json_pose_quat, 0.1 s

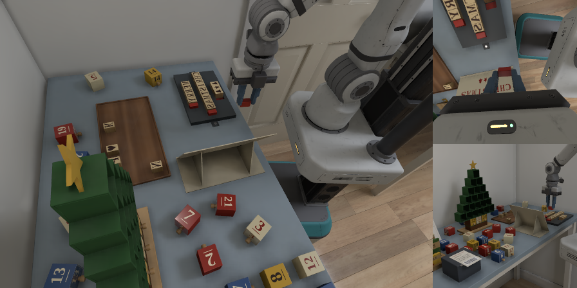R 367 62 149, -1 1 -100, -99 -17 0, 29. Base. Camera 523 564 601, -11 -60 -79, -99 4 11
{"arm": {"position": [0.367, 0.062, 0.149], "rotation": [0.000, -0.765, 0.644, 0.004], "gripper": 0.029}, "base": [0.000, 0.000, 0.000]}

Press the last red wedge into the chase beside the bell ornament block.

{"arm": {"position": [0.387, 0.004, 0.115], "rotation": [0.001, -0.786, 0.619, -0.002], "gripper": 0.000}}
